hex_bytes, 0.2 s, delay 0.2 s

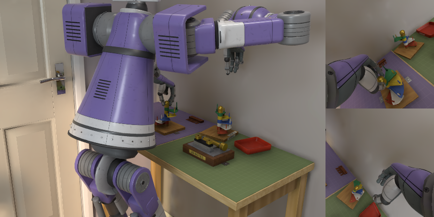R 275 314 1432, 0 100 0, 55 0 83, 35, tips 15 22 124, 24 72 125, 7 72 125, -10 40 66. L 21 494 1567, 0 100 0, -83 0 -56, 15, tips 17 -31 124, 25 -62 125, 5 -61 125, -10 -43 55. Base. Camera 1420, 0 32 95, 100 -1 0

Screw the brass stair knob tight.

800800800800800800A218008008008008008008008008008008008008008008008017FBA56FED800800800800800800800800800800800800800800800
